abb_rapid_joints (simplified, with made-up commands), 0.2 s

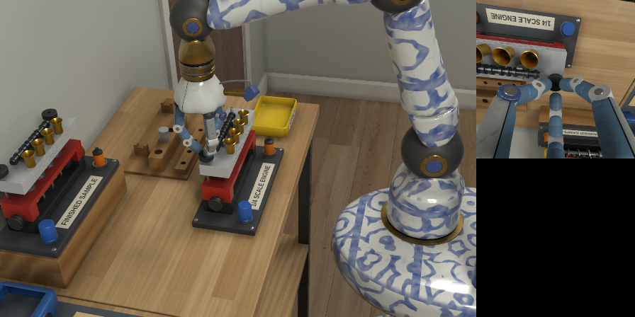R joints -7 10 12 93 -2 77 -48, 460 120 165, 0 -1 -100, 39 92 0, 13, tips 0 -15 147, 13 7 146, -13 7 147. Torso joints 428. Base. Camera 105 1057 872, 24 -77 -60, -96 -26 -5
MoveAbsJ [-6.5,10.2,12.0,93.0,-2.4,77.2,-48.2], v10, fine, tool0;
g_MoveTo 13.5;
Set_thumb [0.0,-14.9,146.7];
Set_index [12.8,7.1,146.5];
Set_middle [-12.7,7.4,146.9];
Set_torso [428.3];
Set_base [0.0,0.0,0.0];

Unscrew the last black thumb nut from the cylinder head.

MoveAbsJ [-8.8,10.0,9.2,93.0,-1.8,77.1,-19.2], v60, fine, tool0;
g_MoveTo 13.3;
Set_thumb [0.0,-14.4,146.7];
Set_index [12.9,7.2,146.5];
Set_middle [-12.7,7.2,146.8];
